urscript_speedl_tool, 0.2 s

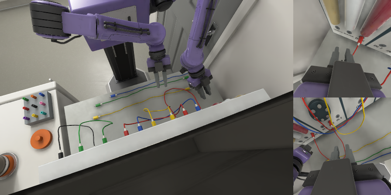R 71 598 301, 19 77 -61, -98 19 -6, 22. L 284 648 271, 49 75 -46, -80 17 -58, 22. Base. Camera 776, 0 93 37, 100 0 0

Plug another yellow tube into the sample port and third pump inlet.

speedl(in_tool([-0.094, 0.197, -0.086, -0.50, 0.08, 0.46]), a=5) # right
rq_move(194) # right
speedl(in_tool([-0.073, -0.054, 0.011, 0.37, -0.07, -0.58]), a=5) # left
rq_move(195) # left
set_base([0.000, 0.000, 0.00])
